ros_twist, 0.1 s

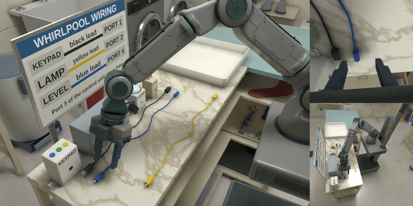R 544 441 64, 2 40 -92, -100 6 0, 51. Base. Camera 173 844 665, 37 -71 -60, -89 -46 0

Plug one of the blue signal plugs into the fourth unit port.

twist: {linear: {x: 0.040, y: 0.046, z: -0.096}, angular: {x: 0.00, y: 0.00, z: 0.00}}
gripper: {position: 0.030}
cmd_vel: {linear: {x: 0.000, y: 0.000}, angular: {z: 0.00}}
